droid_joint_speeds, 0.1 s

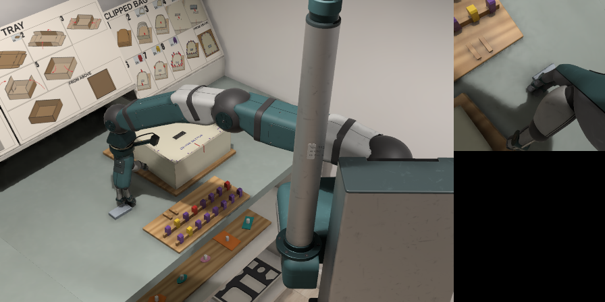R joints -61 81 37 61 -90, 412 555 847, 53 -29 -80, -69 39 -60, 83, tips 11 -1 125, 21 96 126, 4 97 125. Torso joints 717. Base. Camera -928 319 1979, 80 -1 -60, 0 -100 1

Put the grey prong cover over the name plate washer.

[-0.06, 0.24, -0.46, 0.28, -0.30, 0.12, 0.000, 0.000, 0.000, 0.000, 0.000, 0.000, 0.000, 0.000, 0.000, -0.001, 0.000, 0.000, 0.00]
